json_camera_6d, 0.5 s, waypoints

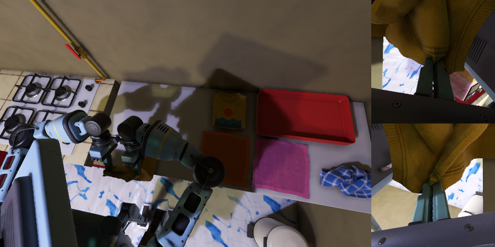R -199 197 708, -2 87 49, 20 -48 86, 3. L -332 184 737, -3 87 48, -19 47 -86, 4. Base. Camera 898, -11 -35 -93
{"right": {"position": [-0.199, 0.197, 0.708], "rotation": [-0.980, -0.116, 0.163, 0.199, -0.476, 0.857], "gripper": 0.003}, "left": {"position": [-0.332, 0.184, 0.737], "rotation": [0.981, 0.117, -0.153, -0.190, 0.470, -0.862], "gripper": 0.004}, "base": [0.000, 0.000, 0.000]}

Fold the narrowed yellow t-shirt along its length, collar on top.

{"right": {"position": [-0.191, 0.179, 0.746], "rotation": [-0.980, -0.118, 0.163, 0.198, -0.433, 0.879], "gripper": 0.003}, "left": {"position": [-0.324, 0.167, 0.772], "rotation": [0.981, 0.119, -0.151, -0.188, 0.434, -0.881], "gripper": 0.004}, "base": [0.000, 0.000, 0.000]}
